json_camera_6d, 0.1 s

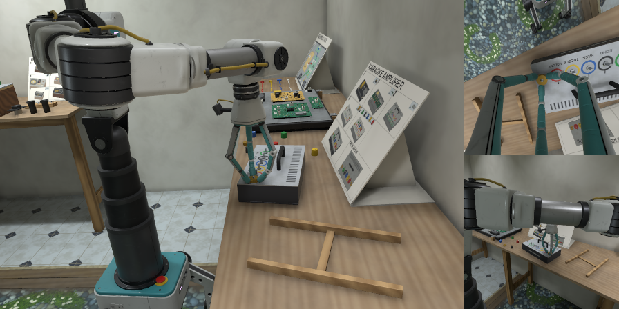R 52 56 901, 9 92 38, 86 -27 44, 21, tips 0 -16 199, 15 9 199, -15 8 199. Base. Camera 471, -9 -92 -38
{"arm": {"position": [0.052, 0.056, 0.901], "rotation": [-0.508, -0.285, 0.813, 0.856, -0.271, 0.440], "gripper": 0.021, "thumb": [0.000, -0.016, 0.199], "index": [0.015, 0.009, 0.199], "middle": [-0.015, 0.008, 0.199]}, "base": [0.000, 0.000, 0.000]}

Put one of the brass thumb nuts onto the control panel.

{"arm": {"position": [0.052, 0.056, 0.901], "rotation": [-0.478, -0.295, 0.827, 0.873, -0.261, 0.412], "gripper": 0.005, "thumb": [0.000, -0.007, 0.197], "index": [0.004, 0.002, 0.196], "middle": [-0.004, 0.002, 0.195]}, "base": [0.000, 0.000, 0.000]}
